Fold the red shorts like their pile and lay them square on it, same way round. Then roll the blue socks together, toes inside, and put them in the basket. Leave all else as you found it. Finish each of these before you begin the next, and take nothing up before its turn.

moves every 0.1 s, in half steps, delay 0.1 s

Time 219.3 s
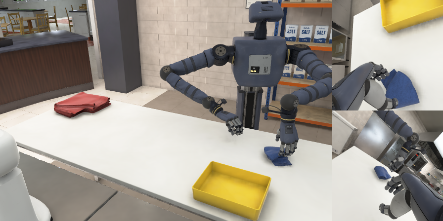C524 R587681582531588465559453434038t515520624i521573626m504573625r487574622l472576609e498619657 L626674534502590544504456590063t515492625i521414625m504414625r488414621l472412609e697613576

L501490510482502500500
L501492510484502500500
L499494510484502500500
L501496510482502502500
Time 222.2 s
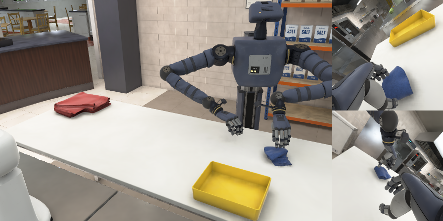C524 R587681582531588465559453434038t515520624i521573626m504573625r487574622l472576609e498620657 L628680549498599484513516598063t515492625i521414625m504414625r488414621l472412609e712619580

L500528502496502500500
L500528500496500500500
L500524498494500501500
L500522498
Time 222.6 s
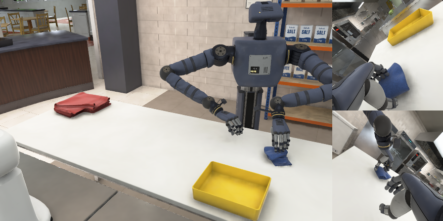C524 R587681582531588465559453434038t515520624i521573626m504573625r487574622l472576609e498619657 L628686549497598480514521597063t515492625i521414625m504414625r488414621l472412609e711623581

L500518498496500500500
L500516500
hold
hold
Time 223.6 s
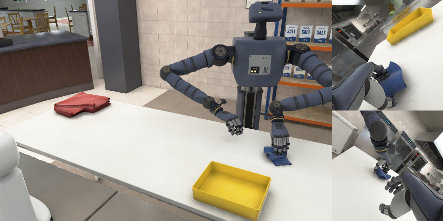C524 R587681582531588465559453434038t515520624i521573626m504573625r487574622l472576609e498620657 L628690548497597477514523596046t515484625i521422626m504423625r488423622l472422609e711626582

L500502502496500500500t500491500i500505500m500505500r500505500l500505500
Lt500497500i500506500m500505500r500505500l500504500
L502504502498500500500t500496500m500504500
L502504502496500500500t501485496i500510498m500506499r500507500l500505500e498500500
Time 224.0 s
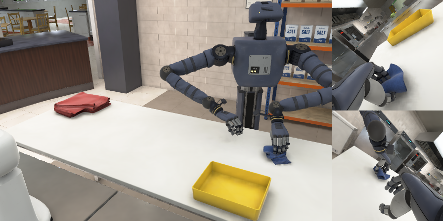C524 R587681582531588465559453434038t515520624i521573626m504573625r487574622l472576609e498620657 L628689548496597475514526596032t515477625i521429626m504430626r488431622l472430609e711626582

L500504502496500500500t503470490i499517495m500509497l500506500e498500500
L500504502494500501500t503470489i499518495m500510497r500506500l500506500e498502500
L500504504492500503500t501485495i500511497m500506498r500505500
L500504504492500503500t500494498i500508498m500503499l500502500
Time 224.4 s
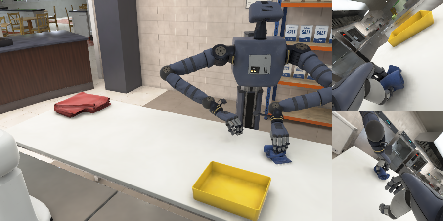C524 R587681582531588465559453434038t515520624i521573626m504573625r487574622l472576609e498620657 L628689548495595469514531594012t516463622i521436625m504436624r488437622l472436609e711627582

L502504504490500501500t499500500i500505499m500502500r500504499l500502500
L500504504488500501500t499508502i500501500m500500501l500502500
L500504502492500501500
L500504500496500500500i500501500
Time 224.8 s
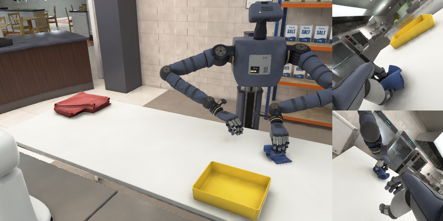C524 R587681582531588465559453434038t515520624i521573626m504573625r487574622l472576609e498619657 L628690549494593463514538592020t515471624i521435625m504435625r487439622l472439609e711629583

Lr500502500
hold
hold
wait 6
L502498500512498499500
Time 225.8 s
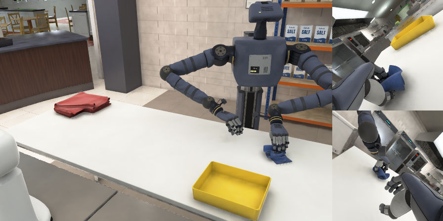C524 R587681582531588465559453434038t515520624i521573626m504573625r487574622l472576609e498619657 L628690549494592462514539591021t515472624i521435625m504436625r487440622l472439609e710629583

L502496500524498497500
L500494500530500497500
L500492500530500495500e501472490
L500494500528500495500e499472490
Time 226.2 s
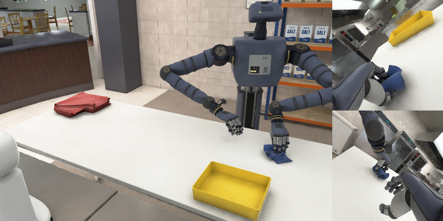C524 R587681582531588465559453434038t515520624i521573626m504573625r487574622l472576609e498619657 L628689549497597478514523596022t515472624i521435625m504436625r487440622l472439609e711624582

L500494500528500497500
L500494500528500497500
L500494500528500497500
L498494502528500497500
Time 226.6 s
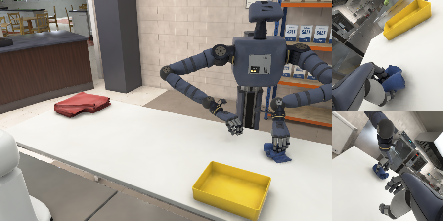C524 R587681582531588465559453434038t515520624i521573626m504573625r487574622l472576609e498619657 L628688550500600501514499599021t515472624i521436625m504436625r487440622l472439609e711620580

L500494502528498497500
L500496502528498497500
L500498502528498495500e485486492
L500498502528498495500
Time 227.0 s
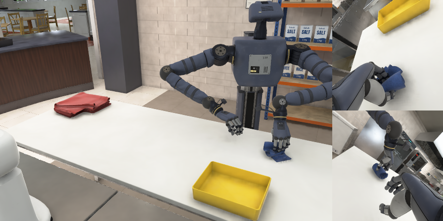C524 R587681582531588465559453434038t515520624i521573626m504573625r487574622l472576609e498619657 L628687551502598519513481597021t515472624i521436625m504436625r487440622l472439609e709618579

L500496502528498497500
L502498502528498497500
L502498502528498497500
L500500502528498497500
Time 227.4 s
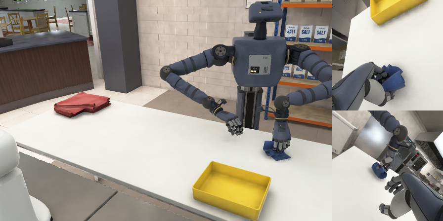C524 R587681582531588465559453434038t515520624i521573626m504573625r487574622l472576609e498619657 L628686553505591542510458590021t515472624i521436625m504436625r487440622l472439609e706617578

L500500500528498497500
L500500500528498497500
L500498502528498497500
L500498502528500497500
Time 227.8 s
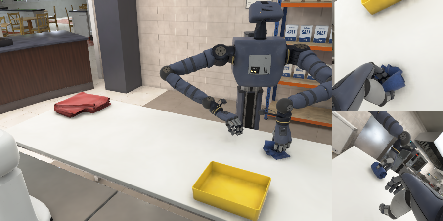C524 R587681582531588465559453434038t515520624i521573626m504573625r487574622l472576609e498619657 L628685554506582558508442581021t515472624i521436625m504436625r487440622l472439609e701618578

L500500502528500499500
L500500500526498499500
L500502500526498497500
L502502500528498497500
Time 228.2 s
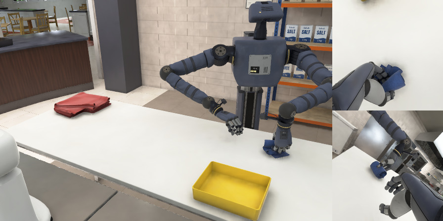C524 R587681582531588465559453434038t515520624i521573626m504573625r487574622l472576609e498619657 L629685554506568573507427568021t515472624i521436625m504436625r487440622l472439609e695620577

L502502502528498497500
L500502502528498497500
L500502500526498497500
L500502500516500498500
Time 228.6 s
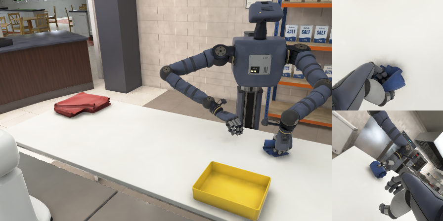C524 R587681582531588465559453434038t515520624i521573626m504573625r487574622l472576609e498619657 L629684555506549587504413549021t515472624i521436625m504436625r487440622l472439609e685622578

hold
hold
L501496492486498500500e524484497
L502494484472496501500t500501500i500499500m500498500r500498500l500498500
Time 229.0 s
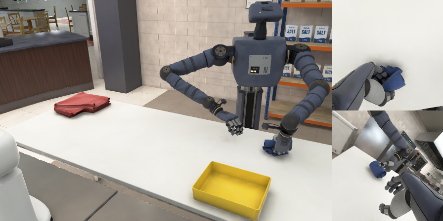C524 R587681582531588465559453434038t515520624i521573626m504573625r487574622l472576609e498619657 L629684555506550586503413550021t515472624i521436625m504436625r487440622l472439609e685622578

L502494484468496502500t500502500i500496500m500496500r500493500l500493500
L500496486468498502500t500504500i500495500m500495500r500490500l500491500
L500498486466500502500i500496500r500492500l500491500
L498500486466500504500
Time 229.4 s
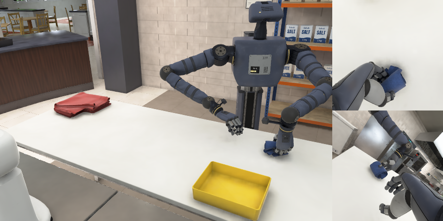C524 R587681582531588465559453434038t515520624i521573626m504573625r487574622l472576609e498619657 L629684551504567574503426567029t515475624i521432625m504432625r487432622l472431609e694618577

L499500488468500504500i500499500
L501500490470500501500
L501500490470500501500
L499500492472500501500
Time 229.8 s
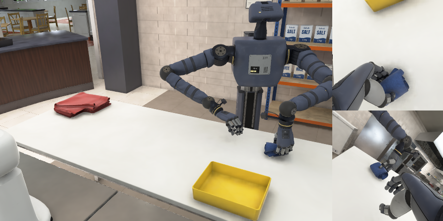C524 R587681582531588465559453434038t515520624i521573626m504573625r487574622l472576609e498619657 L629685548503583556504444583031t515477624i521430625m504430625r487430622l472428609e701617577

L499500492474500501500e516488500
L499500490476500503500
L501498490478500502500
L501498492482500500500
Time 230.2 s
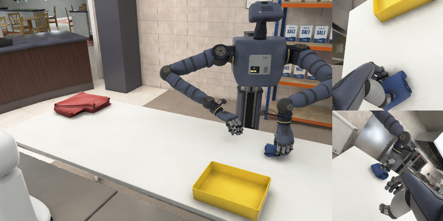C524 R587681582531588465559453434038t515520624i521573626m504573625r487574622l472576609e498619657 L628685545502592539505461592031t515477624i521430625m504430625r487430622l472428609e704615577

L499498490484500500500t500499500
L499498490486500502500
L499500490488500501500
L501502490490500501500
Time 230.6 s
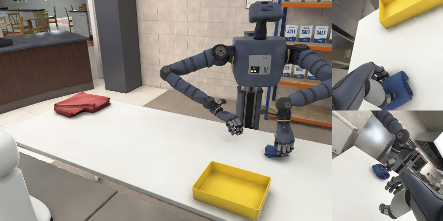C524 R587681582531588465559453434038t515520624i521573626m504573625r487574622l472576609e498619657 L628685542501596527505473596031t515477624i521430625m504430625r487430622l472428609e705615577

L499502490492500501500
L499502490
L499500494498500498500
hold
